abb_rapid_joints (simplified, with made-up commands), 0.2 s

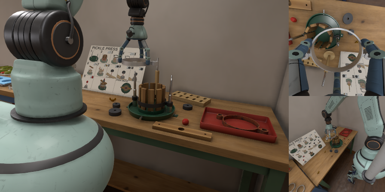R joints -2 18 106 0 52 -66, 463 15 239, -1 1 -100, 39 92 0, 130, tips 0 -74 147, 64 37 147, -62 36 147. Torso joints 315. Base. Camera -321 -384 366, 86 39 -32, 42 -91 2
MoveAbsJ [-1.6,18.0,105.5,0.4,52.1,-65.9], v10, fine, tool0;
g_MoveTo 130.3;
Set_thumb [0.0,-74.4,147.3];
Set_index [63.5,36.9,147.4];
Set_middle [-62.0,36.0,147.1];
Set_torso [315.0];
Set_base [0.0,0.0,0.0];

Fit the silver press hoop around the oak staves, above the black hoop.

MoveAbsJ [4.5,18.1,105.6,0.7,52.1,-68.4], v300, fine, tool0;
g_MoveTo 115.4;
Set_thumb [0.0,-60.4,149.6];
Set_index [45.4,26.3,150.8];
Set_middle [-43.2,24.6,149.6];
Set_base [0.1,-0.1,0.0];
